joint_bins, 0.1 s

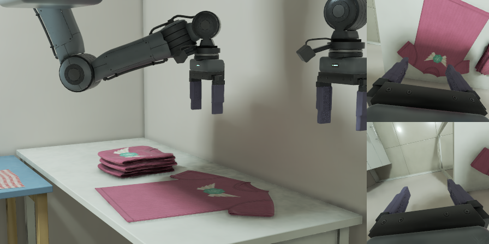R joints 92 72 -111 94 -71 -1 112, 431 -487 274, 0 0 -100, 0 100 0, 94. L joints 12 -8 -42 100 6 -115 36, 389 -46 257, 0 0 -100, 0 100 0, 94. Torso joints 600. Base. Camera -374 -1299 437, 48 86 -15, 87 -49 0

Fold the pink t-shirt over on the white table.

127 127 127 127 130 128 128 255 128 128 128 127 128 129 128 255 121 128 128 128
